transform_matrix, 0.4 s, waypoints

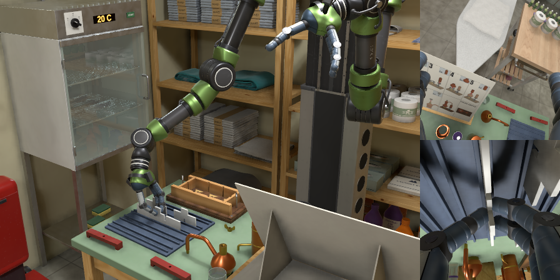R 546 -280 834, -11 41 -90, -99 -11 7, 0, tips 0 -8 145, 12 8 146, -12 8 147. L 548 252 1410, 80 10 -59, 31 -91 28, 126, tips 0 75 145, 12 -74 147, -12 -74 147. Base. Camera 1467 817 1626, -69 -63 -36, -67 74 -2
right matrix: 0.066 -0.992 -0.110 0.546 -0.904 -0.106 0.414 -0.280 -0.422 0.072 -0.904 0.834; gripper: 0.000; thumb: 0.000 -0.008 0.145; index: 0.012 0.008 0.146; middle: -0.012 0.008 0.147
left matrix: 0.510 0.312 0.802 0.548 0.405 -0.909 0.096 0.252 0.759 0.275 -0.590 1.410; gripper: 0.126; thumb: 0.000 0.075 0.145; index: 0.012 -0.074 0.147; middle: -0.012 -0.074 0.147
base: 0.000 0.000 0.000

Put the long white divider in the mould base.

right matrix: 0.072 -0.996 -0.056 0.528 -0.920 -0.088 0.382 -0.277 -0.385 0.024 -0.922 0.889; thumb: 0.000 0.006 0.137; index: 0.012 -0.003 0.141; middle: -0.012 -0.004 0.141
